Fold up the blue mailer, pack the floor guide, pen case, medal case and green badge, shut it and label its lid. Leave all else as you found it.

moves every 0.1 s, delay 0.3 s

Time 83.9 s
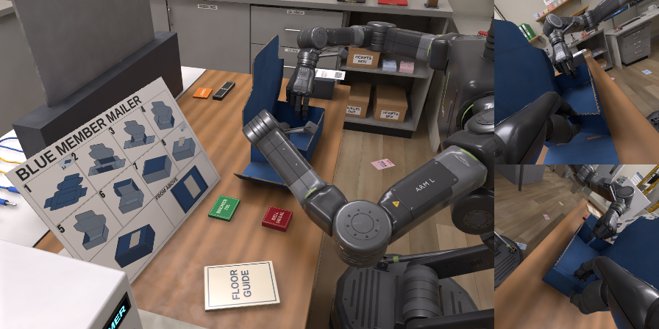C536 R543643516501600503464504407016t515536623i523567625m506567625r490540564l479539558e612604579 L525646463524595519489522403000t510454623i516444626m507455562r489458556l478458551e547622366

Ri498486495r500500497l501500497
R499500500i498486496m500486495r500500497
R499499500497500501500t501511496i499493499m500493498r500500499l500500499e504499502
R499499501492500503500t500499500i500501500m500501500r500500501l499500501e511503505
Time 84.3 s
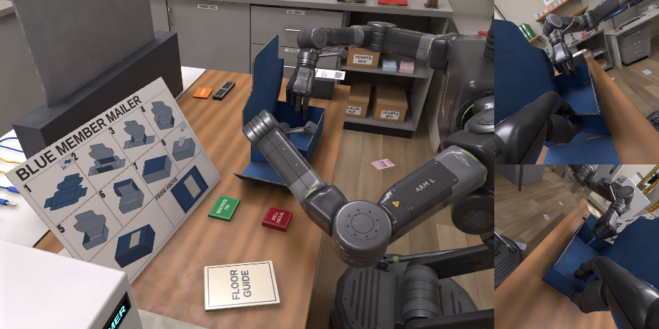C536 R543643516501600503464504407008t516541622i523564625m506564624r490540563l479539558e612604579 L525646463524595519489522403000t510454623i516444626m507455562r489458556l478458551e546622366

R499502501492500503500t500499500i500502500
R499507501497500501500t500498500i500502499m500502499
R499510499503500498500
R498513498507500497500
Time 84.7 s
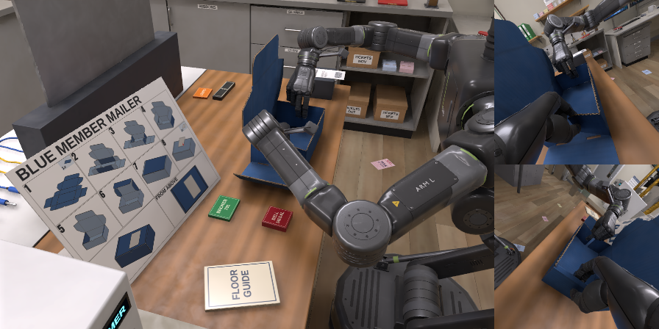C536 R543643516499600499464499407009t515541622i523565625m506565625r490540562l479539556e614605580 L525646463524595519489522403000t510454623i516444626m507455562r489458556l478458551e547621366

R499517498509500496500r500500502
R499519499509500495500r500500503
R500520500508500494500r500500504
R500521501507500494500r500499506
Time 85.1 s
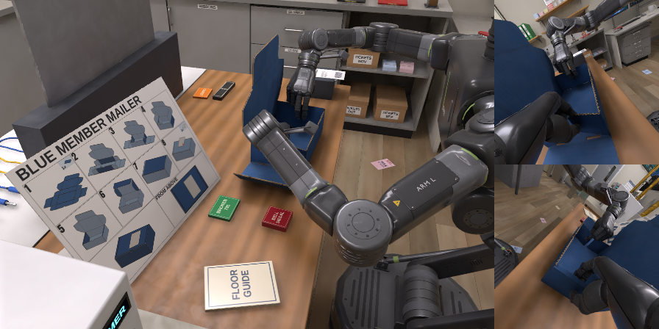C536 R543644516498600499464499407014t515539622i523567624m506567624r491540560l478539557e614605580 L525646463524595519489522403000t510454623i516444626m507455562r489458556l478458551e547621366

R501520501t501502499r500500507
R501518502502500495500t501503499i500500501r500500508
R502512503499500496500r500500510
R502503504496500497500t501505498
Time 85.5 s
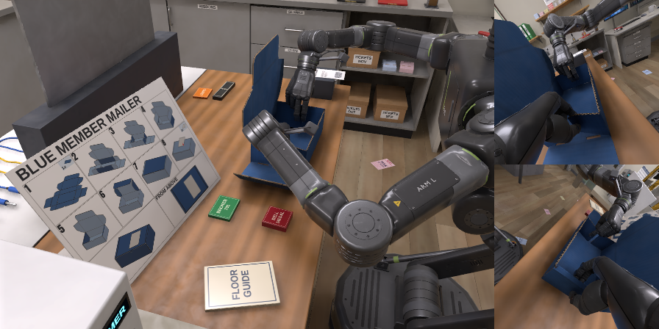C536 R542645516500600510464509407015t515537623i523567624m506567624r491540556l478539557e610603578 L525646463524595519490522403000t510454623i516444626m507455562r489458556l478458551e547621366

R502498504494500498500t501506498m499500501r499500511
R501495503494500498500r499500509
R500496502496500499500t500505499i500499499r499501509
R499498501m500498499
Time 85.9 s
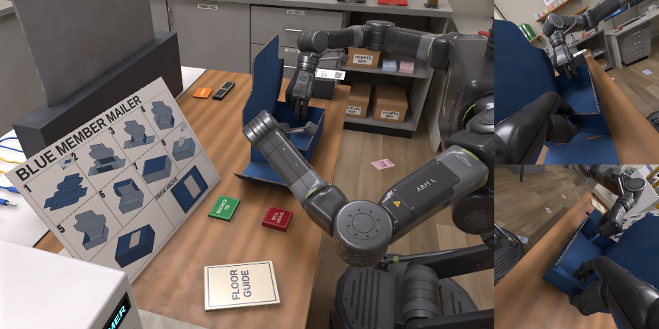C536 R543645516500600510464509407017t515536623i523568625m506567624r491540559l478539557e610603578 L525646463524595519489522403000t510454623i516444626m507455562r489458556l478458551e547622366

R499499500499500499500t500503499i500498499r500501505
Rt500502499r500499502
Ri500498499
Ri500498499m501498499r500500497
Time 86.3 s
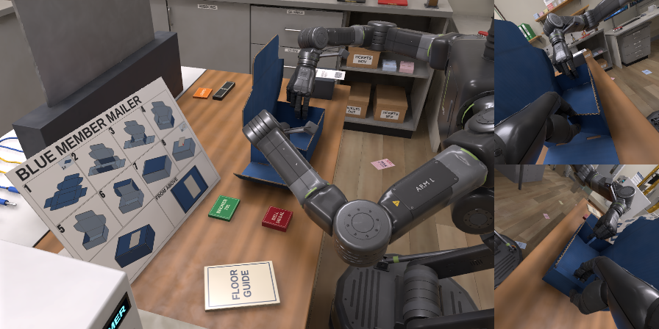C536 R543643517500600504464504407014t516540622i523568625m505569625r490541569l478539558e612604579 L525646463524595519489522403000t510454623i516444626m507455562r489458556l478458551e547621366

Rt500502499i500498499
Ri500497500m501496499l501500501
Rt502513495i499492499m500491497r500500497l501501499
Rt503522490i498487497m499486495r500500497l501501498
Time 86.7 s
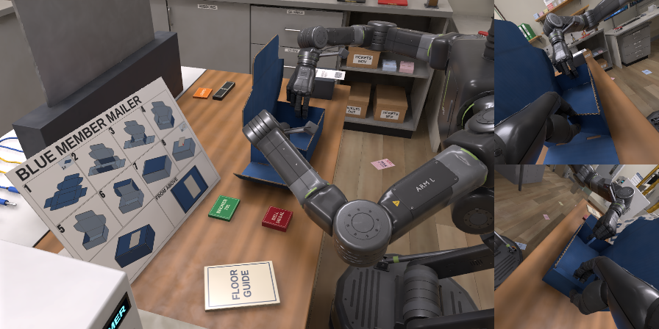C536 R543643516501600503464503407013t516540622i524568624m505568625r490540570l478539557e612604579 L525646463524595519489522403000t510454623i516444626m507455562r489458556l478458551e547621366

Rm499488495r500500497
R498500499t503521490i499490497m500490496r500500497l500500498
Ri499490497m500490496r500500497l500500498
Rm500489496r500500497l500501498
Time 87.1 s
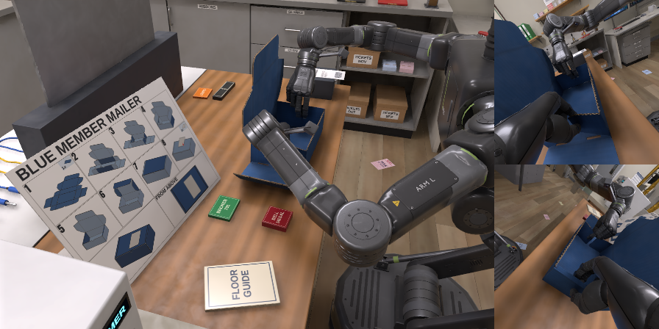C536 R543643517501600503464504407006t516543621i523563624m506563623r490540566l479540557e612604579 L525646463524595519489522403000t510454623i516444626m507455562r489458556l478458551e547621366

Rt503521490i499489497r500500497l500501498
Rm499488496r500500497l500501498
R498501499t502519492i499490497m499490496l500501498
R498505499t502515494i499493498m500492497r500501497l500501498
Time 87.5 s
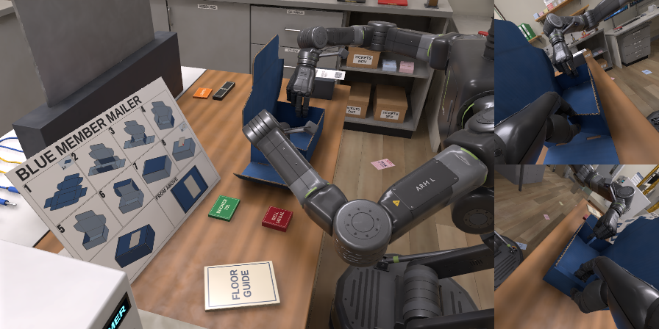C536 R543643517501600503464504407004t516543621i523563624m506563624r490540562l479540554e612604579 L525646463524595519489522403000t510454623i516444626m507455562r489458556l478458551e547621366

R498510499t501511496i499495499m500494498
R498515499t501509497i499496499m500496499r500501498
R498518499t501508497i499498499m500497499r500501498
R499519500t501508497m500497499r500501499
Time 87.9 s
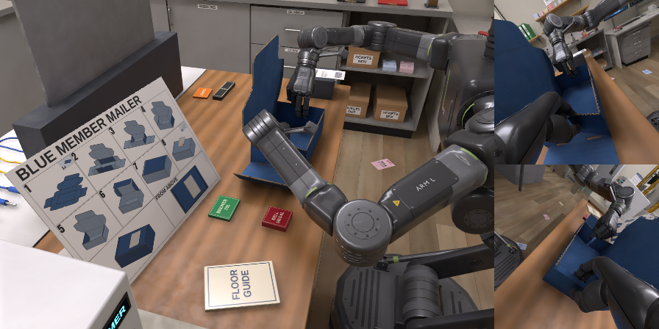C536 R543643517501600503464503407004t516543622i524562624m506562624r490541559l478542552e612604579 L525646463524595519489522403000t510454623i516444626m507455562r489458556l478458551e547621366

R499521501t500508497r500501500
R500522501t500508497
R500523502m500499500
Rt500509497
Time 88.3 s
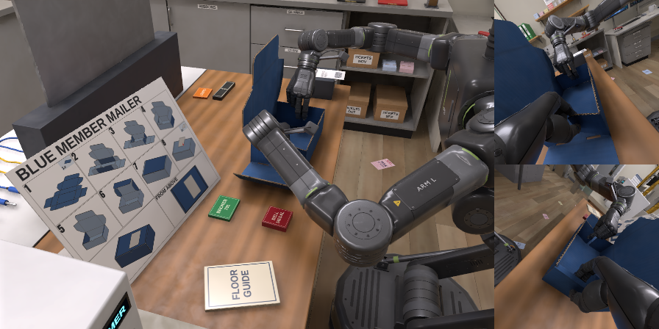C536 R543645516499600503464503407006t516540623i523561624m506560623r490543554l478542551e613605579 L525646463524595519490522403000t510454623i516444626m507455562r489458556l478458551e547621366

hold
R501521503i500501500
Rt500509497
hold
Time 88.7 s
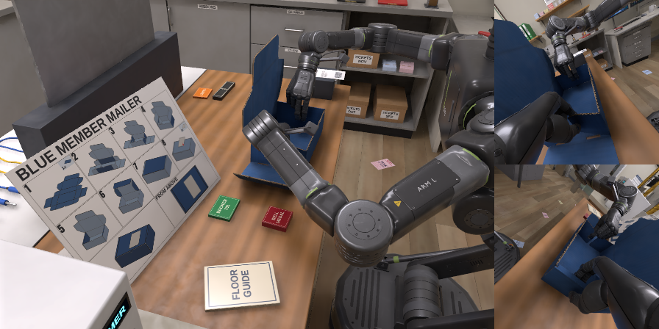C536 R542646516497600504465503407008t516537623i523560623m506560623r490543553l478542551e612606579 L525646462524595519490522403000t510454623i516444626m507455562r489458556l478458551e546622367

Rt500505499r500500502
Rt500501500i500499500r500500501
Rt500499500i500501500m500501500
Rt500499499m500503500r500500501
Rt500499499i500503500m500504500
Rt500499499i500503500m500504500r500500501
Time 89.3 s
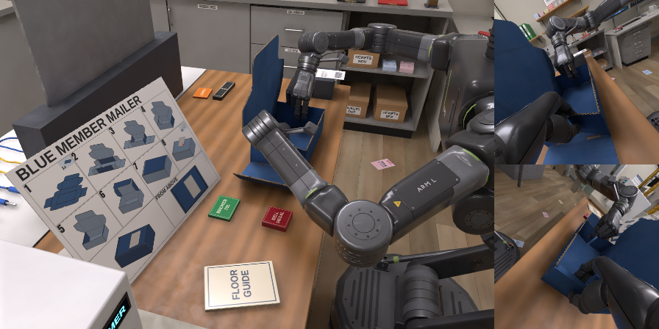C536 R542646515497600504465503406010t516535624i523561624m506559623r490543552l478542551e612606579 L525646462524595519490522403000t510454623i516444626m507455562r489458556l478458551e546622367

Rt500489500i500510501m500509501r500499506l501499503
Rt499481501i501516502m500514502r499499510l500499503
Rt499480500i501516501m500514501r499498516l501498506
Rt499489501m500510501r499499516l500499504
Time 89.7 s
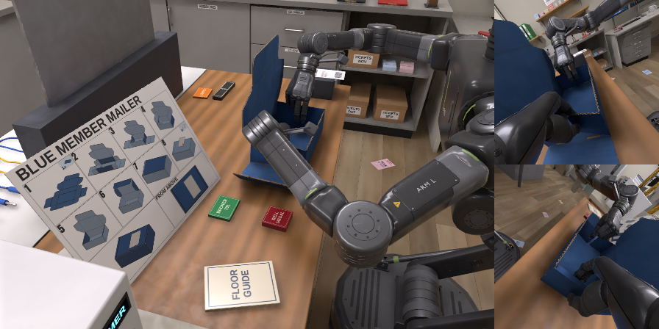C536 R542646515498600504465503406017t516532623i523564624m506564623r491542550l478542551e612606579 L525646462524595519490522403000t510454623i516444626m507455562r489458556l478458551e547622366

Rt500497500i500503500r499500517l500500503
Ri500499500r500501516l500500502
Rr500502520
Rr500503520
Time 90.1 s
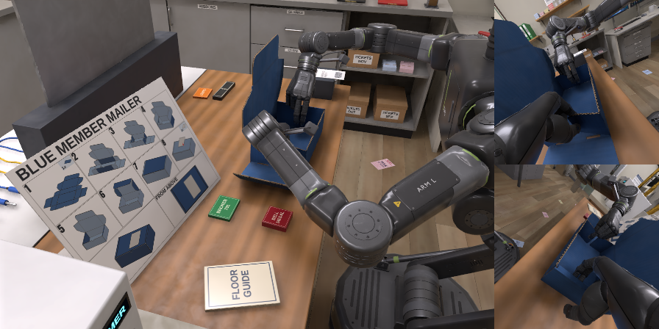C536 R542646515497600504465503407053t515512624i524581625m506579625r490540556l478540557e612606579 L525646462524595519490522403000t510454623i516444626m507455562r490458556l478458551e546621366

R501521503r499504519l501500501e500503500
R501519503r499505518
R500514502r499505518l501499501
R500506501r499505517
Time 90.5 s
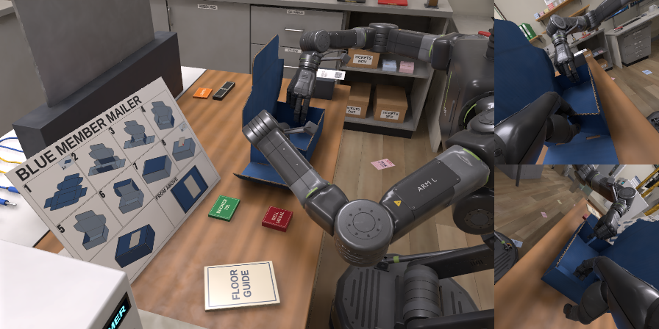C536 R543645516496600504464502407052t515513624i524580625m506580625r491539561l478540558e613606579 L525646463524595519490522403000t510454623i516444626m507455562r490458556l478458551e546622367

R499497500 L499514498
R499488499r499505513
R498478498r499504509
R498469498r499502503
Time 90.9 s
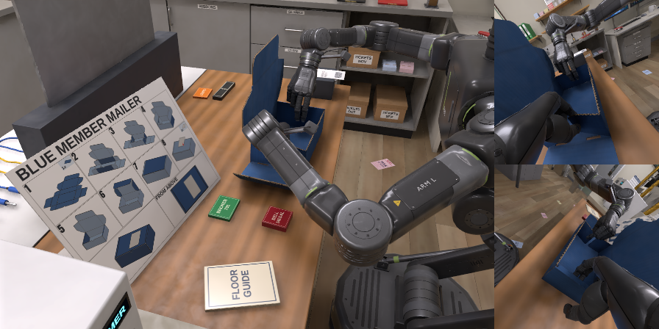C536 R543643517497600503464502407052t515513624i524580625m506580625r490540571l479539559e614604580 L525646463524595519490522403000t510454623i516444626m507455562r490458556l478458551e546622367

R499472499r500497491
R499485500r501496487
hold
hold
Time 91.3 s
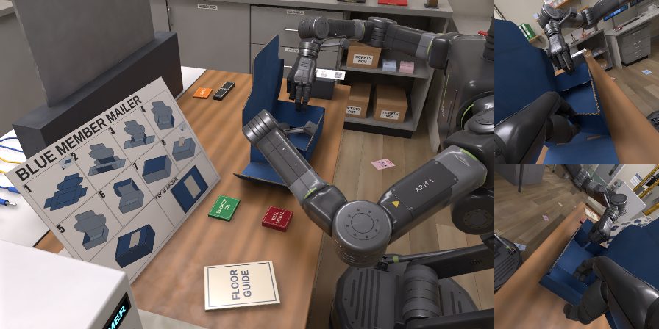C536 R543634516501600503464503407052t515513624i524580625m506580625r489545581l479539559e611601579 L525646463524595519489522403000t510454623i516444626m507455562r489458556l478458551e547622366

Rr500500498
Rr500500498
Rr500500498
R498502500
Rr500499499
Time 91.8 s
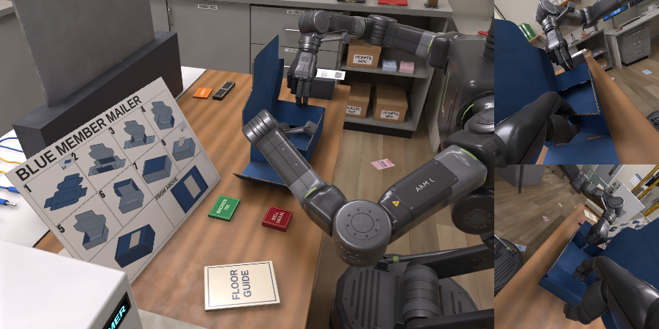C536 R543632516501600503464504407052t515513624i524580625m506580625r490541568l479539559e611599579 L525646463524595519489522403000t510454623i516444626m507455562r489458556l478458551e547622366

Rr500499499
hold
Rr500500499
hold
R499502500
R499511499
R498521499e502506501
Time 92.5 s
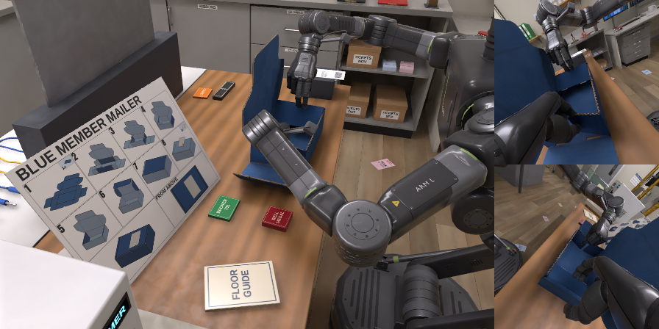C536 R543632516501600503464504407052t515513624i524580625m506580625r490540566l479539559e611599579 L525646463524595519489522403000t510454623i516444626m507455562r489458556l478458551e547622366

R498526499
R498524500500501500500
R499518500
R499513500
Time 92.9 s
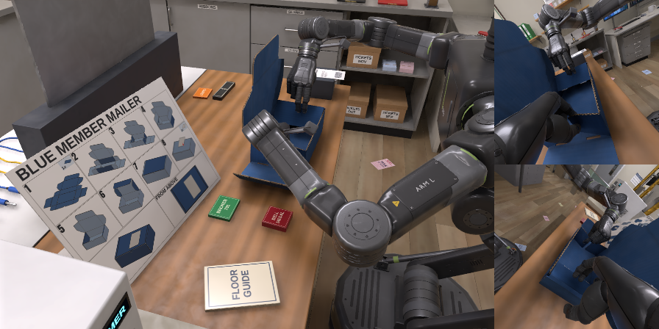C536 R543637516501600503464504407052t515513624i524580625m506580625r490540566l479539559e611601579 L525646463524595519489522403000t510454623i516444626m507455562r489458556l478458551e546622366

Ri500500501
hold
R499502501
Rm500499500
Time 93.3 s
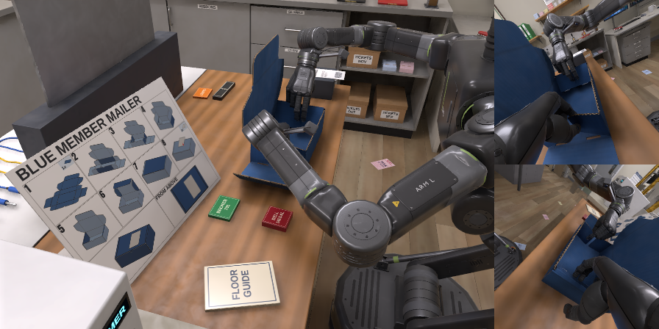C536 R543643516501600503463503407053t515513624i524580625m506581625r490540566l479539559e612604579 L525646463524595519489522403000t510454623i516444626m507455562r489458556l478458551e546622366

hold
Rt500505500i500500499
Rm501500500
Rt500505500m501500500
Rt500504500m500500499
Rt500504500m499500500
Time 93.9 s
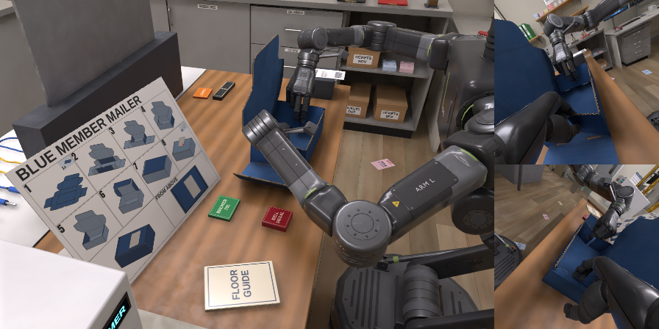C536 R543643516501600503464503407051t515515624i524581625m506581625r490540566l479539559e612604579 L525646463524595519489522403000t510454623i516444626m507455562r489458556l478458551e546622366

hold
Rt500503500
Rt500503500
Rt500503500
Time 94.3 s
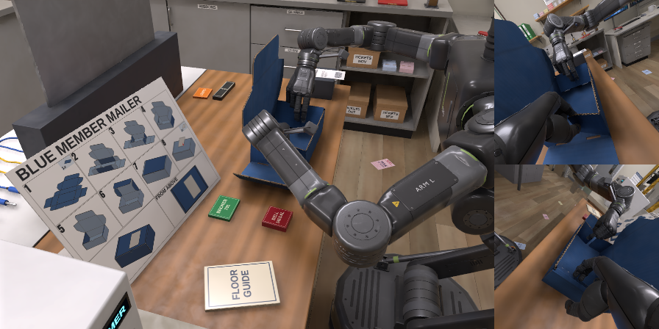C536 R543643516501600503464503407046t515520624i524582625m506582625r490540566l479539559e612604579 L525646463524595519489522403000t510454623i516444626m507455562r489458556l478458551e546622366

Rt500503500
Rt500503500
hold
Rt500503500
hold
Rt499503500
hold
Rt500503500
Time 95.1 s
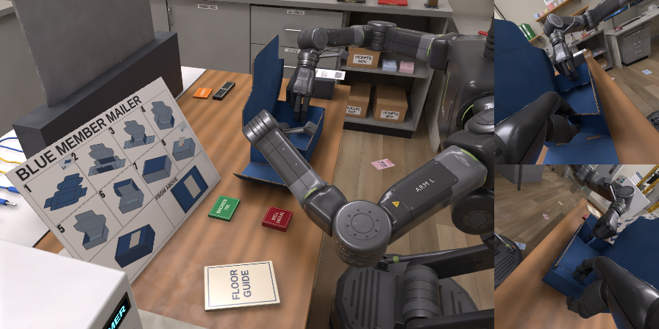C536 R543643516501600503464503407040t516527624i524582625m506582625r490540566l479539559e612604579 L525646463524595519489522403000t510454623i516444626m507455562r489458556l478458551e546622366

Rt500503500
hold
Rt500502500
Rt500502500
Rt500502500
Rt500502500
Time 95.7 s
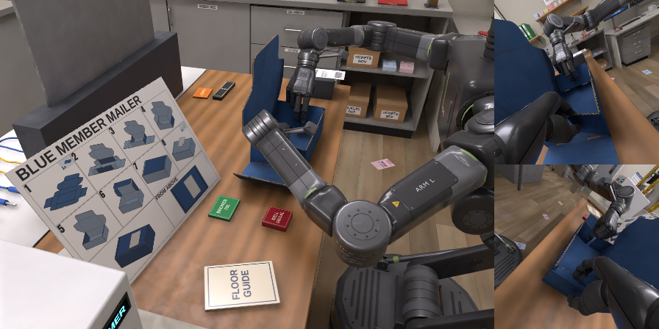C536 R543643516501600503464503407035t515532624i524582625m506582625r490540566l479539559e612604579 L525646463524595519489522403000t510454623i516444626m507455562r489458556l478458551e546622366

Rt500502500
Rt500502500
Rt500502500
Rt500502500
Rt500502500
Rt500503500
Rt500504498i500497500m500497499
Rt500505497i500496500m500496499r500500499l500500499
Rt500506497i500495500m500495499r500500498l500500498
Rr500500498
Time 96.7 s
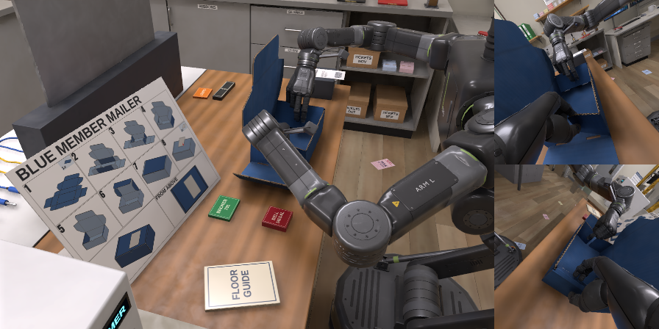C536 R543643516501600503464503407031t515536625i524582625m506582625r490540566l479539559e612604579 L525646463524595519489522403000t510454623i516444626m507455562r489458556l478458551e546622366

Rt501507498i499496500r500500498l500501498
Rt501508498i499496500m500497500r500500498
Rt501509498i499496500m500496500l500501498
Rt501509497i500495499r500500498
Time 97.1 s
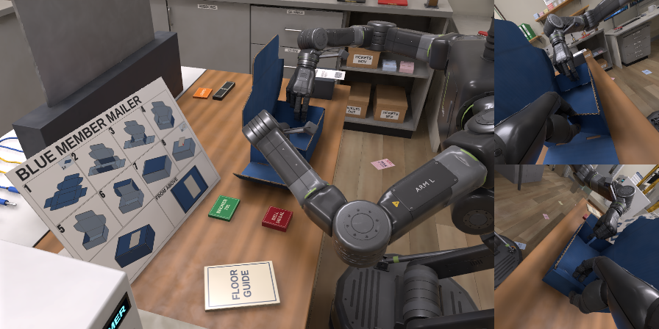C536 R543644516501600504464504407027t515537623i524579625m506579625r490541564l479539558e612604579 L525646463524595519489522403000t510454623i516444626m507455562r489458556l478458551e546622366

Rt501510496i500495499m500495499
Rt501511496i500494499m500495499
Rt501512496m500495499l501500499
Rt501513496i500495500r500500499
